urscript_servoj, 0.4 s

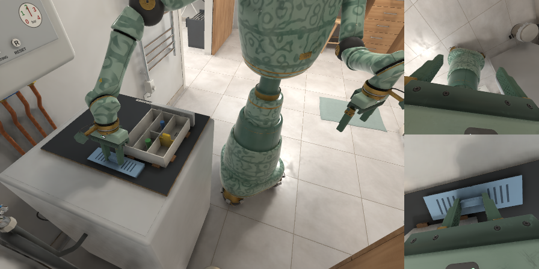R joints -21 80 -38 48 -51 35 155, 141 -770 38, 14 -16 -98, -74 -67 0, 43. L joints 28 -7 -35 85 65 -142 93, 411 17 110, 0 0 -100, 0 -100 0, 110. Torso joints 485. Base. Camera 671 -696 608, -63 31 -71, 44 90 0
servoj([-0.3590, 1.4049, -0.6602, 0.8464, -0.8845, 0.6039, 2.7072]) # right
rq_move(156) # right
servoj([0.4814, -0.1226, -0.6167, 1.4840, 1.1334, -2.4713, 1.6295]) # left
rq_move(0) # left
set_torso([0.485])
set_base([0.000, 0.000, 0.0000])

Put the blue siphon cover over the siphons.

servoj([-0.6143, 1.6637, -0.7233, 1.0646, -0.2846, 0.4823, 2.4866]) # right
rq_move(179) # right
servoj([0.4823, -0.1223, -0.6166, 1.4827, 1.1333, -2.4698, 1.6283]) # left
set_base([0.000, 0.000, -0.0001])
